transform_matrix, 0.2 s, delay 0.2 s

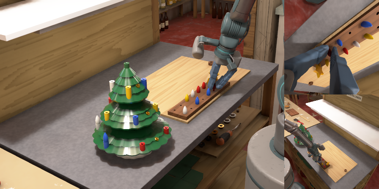R 464 -104 48, 29 8 -95, 59 77 25, 11. Camera -447 891 690, 72 -53 -45, -61 -79 -6
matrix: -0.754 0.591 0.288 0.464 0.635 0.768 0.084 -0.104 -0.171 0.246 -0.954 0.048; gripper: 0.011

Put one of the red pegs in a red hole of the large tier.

matrix: -0.839 0.472 0.272 0.450 0.517 0.847 0.126 -0.069 -0.170 0.246 -0.954 0.091; gripper: 0.008
